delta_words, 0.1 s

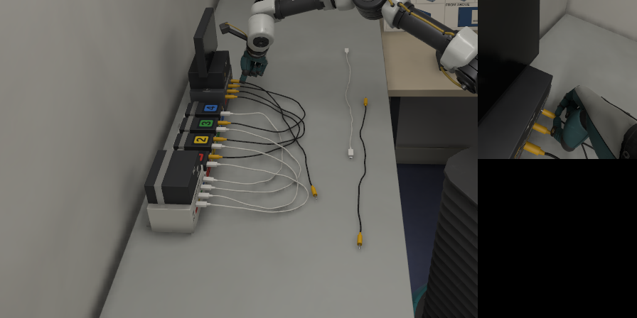R -67 928 1558, -35 92 -17, 14 23 96, 0, tips 17 37 106, 19 52 108, 7 45 63, -10 43 56, -22 42 51. Base. Camera 1815, -5 62 79, 100 8 0

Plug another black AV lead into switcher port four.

R left 8 up 1 tipaway 0t502510495i502490494m500500501r500500500l501499501 B500500500
